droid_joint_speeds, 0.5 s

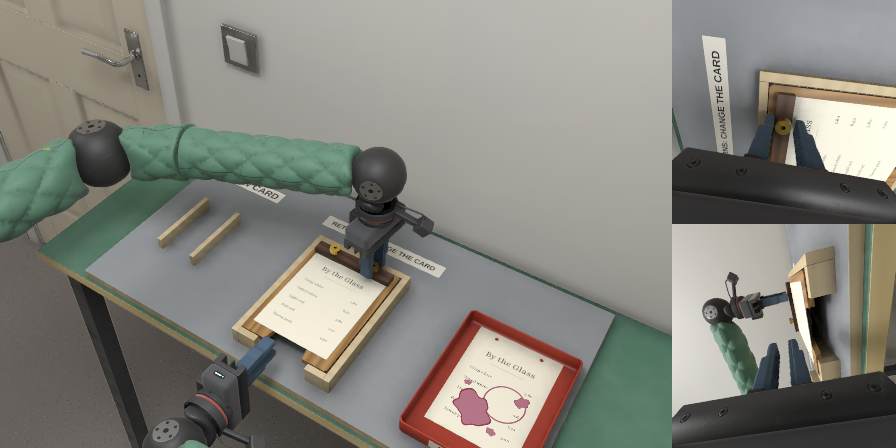R joints 90 48 -112 141 -19 -75 13, 657 -70 93, 94 34 -4, -4 -1 -100, 13. L joints 87 18 -80 75 85 -98 160, 913 -17 76, 0 0 -100, -97 -23 0, 27. Torso joints 575. Base. Camera 331 -679 1026, 43 57 -69, 80 -60 0

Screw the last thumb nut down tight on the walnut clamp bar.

[0.00, 0.00, 0.00, 0.00, 0.00, 0.00, 0.00, 0.88, 0.00, 0.00, 0.00, 0.00, 0.00, 0.00, -0.01, 1.00, 0.000, 0.000, 0.000, 0.000]
